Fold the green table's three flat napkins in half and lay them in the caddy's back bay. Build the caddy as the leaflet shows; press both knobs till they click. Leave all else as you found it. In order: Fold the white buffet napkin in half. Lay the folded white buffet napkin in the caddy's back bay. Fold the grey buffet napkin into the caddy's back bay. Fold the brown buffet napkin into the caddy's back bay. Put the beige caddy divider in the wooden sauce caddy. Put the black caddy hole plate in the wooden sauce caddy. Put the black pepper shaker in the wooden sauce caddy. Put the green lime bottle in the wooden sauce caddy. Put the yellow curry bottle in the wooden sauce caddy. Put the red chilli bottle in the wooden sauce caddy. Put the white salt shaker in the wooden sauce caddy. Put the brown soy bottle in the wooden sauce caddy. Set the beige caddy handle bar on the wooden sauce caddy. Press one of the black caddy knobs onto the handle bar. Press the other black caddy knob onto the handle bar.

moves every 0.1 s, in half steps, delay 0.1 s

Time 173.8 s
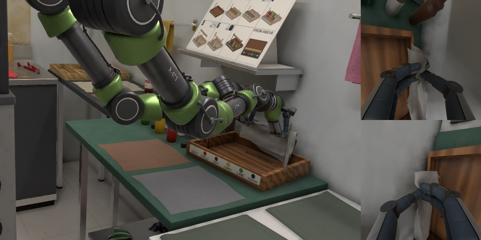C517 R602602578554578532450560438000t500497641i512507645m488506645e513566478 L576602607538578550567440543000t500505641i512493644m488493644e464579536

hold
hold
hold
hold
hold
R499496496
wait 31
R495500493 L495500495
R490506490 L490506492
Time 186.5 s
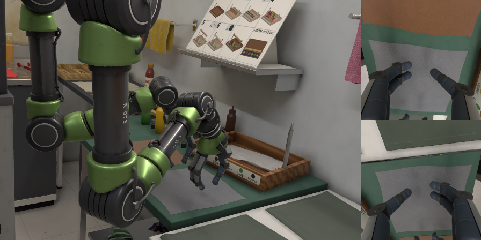C517 R531621505500600500415500447037t500472645i512526647m488526646e476597426 L509622540500600500585500553037t500528646i512474647m488474647e415597514

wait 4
R498500500
hold
hold
R498506500 L498504498
R498512498 L498508498
R498520498 L498518498
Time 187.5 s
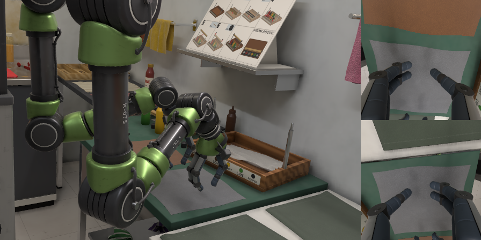C517 R530622505499600499415499447037t500472645i512526647m488526646e476597426 L509622539499600500585501553037t500528646i512474647m488474647e415597514

R498526498 L498524498
R498530498 L500528498
R498532498 L498530498
R498530498500502500500 L500528500500500500500
R498526500 L498526500
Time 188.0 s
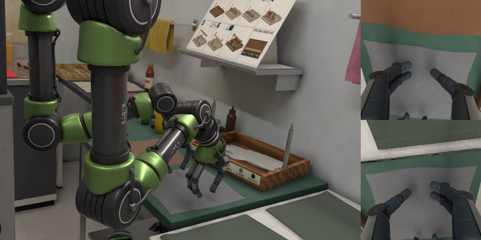C517 R530627504499600499415499447037t500472645i512526647m488526646e475597424 L509627539499600500585501553037t500528646i512474647m488474647e414597514

R498520498 L500520500
R500516498 L500514498
L498508498
L498504498
hold
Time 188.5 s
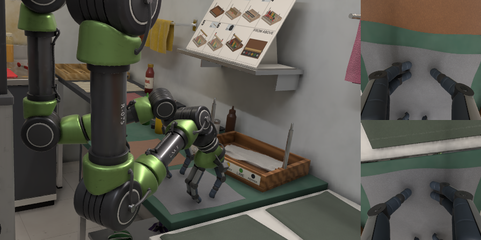C517 R530631504499600499415499448037t500472645i512526647m488526646e475597423 L509631539499600500585501553037t500528646i512474647m488474647e413597514

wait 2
R498502500 L500502498
L500504498
R498504498 L500506498
L498506498
L498506498
